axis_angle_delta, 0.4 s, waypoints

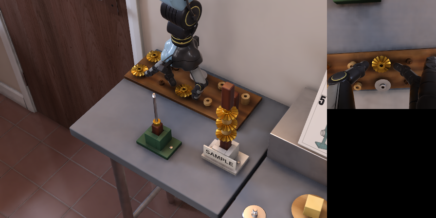R 720 -169 903, -1 0 -100, -1 100 0, 66, tips 0 -46 176, 30 120 161, 0 43 178, -30 120 161. Camera -74 -903 1952, 48 50 -73, 68 -73 -6

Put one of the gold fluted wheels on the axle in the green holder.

position: -0.1 0.0 -0.7; rotation: -0.25 -0.96 0.11 0.2; gripper: 5.0; thumb: 0.0 0.8 0.0; index: 0.0 0.5 -0.5; middle: 0.0 -0.8 0.0; ring: 0.0 0.5 -0.5
